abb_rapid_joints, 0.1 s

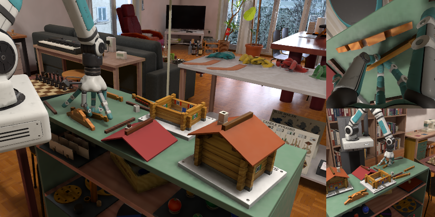R joints -42 34 117 2 35 9, 379 300 24, -9 -5 -99, 85 52 -11, 14, tips 0 -15 147, 111 -36 131, 9 12 147, -9 12 148, -112 -36 130. Torso joints 722. Base. Camera 87 -694 470, 49 78 -39, 85 -52 3
MoveAbsJ [-42.3,33.7,116.7,2.3,35.4,8.8], vmax, fine, tool0;
g_MoveTo 14.0;
Set_thumb [0.0,-14.7,147.5];
Set_index [111.2,-36.3,130.7];
Set_middle [9.0,12.4,147.3];
Set_ring [-8.7,12.2,147.6];
Set_little [-112.5,-36.5,129.5];
Set_torso [722.5];
Set_base [0.0,0.0,0.0];

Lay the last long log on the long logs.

g_MoveTo 0.0;
Set_thumb [0.0,-0.7,138.5];
Set_index [109.2,-35.3,132.7];
Set_middle [2.0,2.4,140.3];
Set_ring [-1.7,2.2,139.6];
Set_little [-109.5,-35.5,132.6];
Set_base [0.0,-0.1,0.0];
